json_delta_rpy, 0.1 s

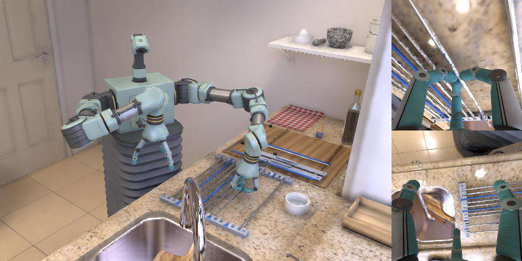R 428 -108 439, -1 0 -100, 22 97 0, 142, tips 0 -82 147, 71 41 147, -71 41 147. L 558 205 277, -15 -8 -98, 88 44 -17, 4, tips 0 15 132, 7 -4 132, -7 -4 132. Base. Camera 1557 -613 1128, -78 47 -42, 50 86 2

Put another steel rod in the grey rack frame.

{"left": {"position": {"x": 0.0, "y": -0.2, "z": -2.4}, "grip": 0.00}}
